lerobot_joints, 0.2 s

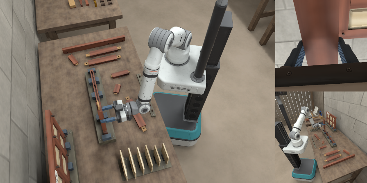R joints -70 46 114 47 -77 -15, 423 542 235, 91 42 0, -42 91 -1, 60. Torso joints 551. Base. Camera 138 1111 1334, 9 -56 -82, -99 -16 0
{"j1.pos": -70.3, "j2.pos": 46.4, "j3.pos": 113.7, "j4.pos": 47.4, "j5.pos": -76.5, "j6.pos": -14.8, "grip.pos": 54, "t1.pos": 551.3, "forward.pos": 0.0, "left.pos": 0.0, "turn_left.pos": 0.0}

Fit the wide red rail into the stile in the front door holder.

{"j1.pos": -70.3, "j2.pos": 47.3, "j3.pos": 113.5, "j4.pos": 47.2, "j5.pos": -77.2, "j6.pos": -14.3, "grip.pos": 45, "t1.pos": 551.3, "forward.pos": 0.2, "left.pos": 0.0, "turn_left.pos": 0.0}
